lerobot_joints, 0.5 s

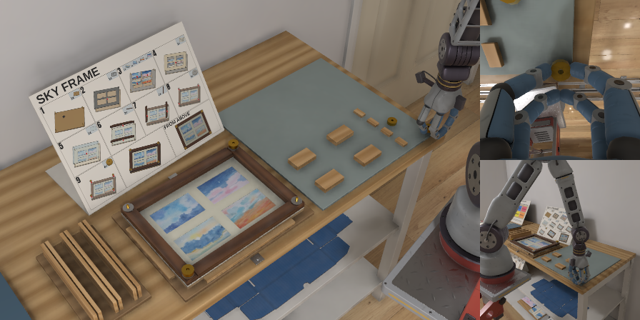R joints 50 30 133 0 17 49, 537 -301 831, 0 0 -100, -17 -99 0, 19, tips 18 -16 147, 18 19 146, -18 5 143, -18 -6 143. Torso joints 403. Base. Camera 155 914 1919, 45 -53 -72, -76 -65 0
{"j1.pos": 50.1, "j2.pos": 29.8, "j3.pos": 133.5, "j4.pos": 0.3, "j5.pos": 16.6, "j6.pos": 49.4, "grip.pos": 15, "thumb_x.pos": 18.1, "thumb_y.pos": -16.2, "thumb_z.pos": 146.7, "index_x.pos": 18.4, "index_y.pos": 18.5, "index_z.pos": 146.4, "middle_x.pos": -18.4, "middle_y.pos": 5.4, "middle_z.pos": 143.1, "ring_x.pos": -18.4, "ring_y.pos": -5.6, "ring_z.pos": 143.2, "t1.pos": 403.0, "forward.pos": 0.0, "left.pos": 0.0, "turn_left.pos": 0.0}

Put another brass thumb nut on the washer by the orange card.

{"j1.pos": 40.0, "j2.pos": 23.1, "j3.pos": 140.0, "j4.pos": -0.7, "j5.pos": 16.5, "j6.pos": 14.0, "grip.pos": 3, "thumb_x.pos": 18.1, "thumb_y.pos": -0.6, "thumb_z.pos": 140.5, "index_x.pos": 18.4, "index_y.pos": -4.3, "index_z.pos": 137.4, "middle_x.pos": -18.4, "middle_y.pos": -7.1, "middle_z.pos": 137.1, "ring_x.pos": -18.4, "ring_y.pos": 6.9, "ring_z.pos": 137.1, "t1.pos": 403.1, "forward.pos": 0.1, "left.pos": 0.2, "turn_left.pos": 0.0}
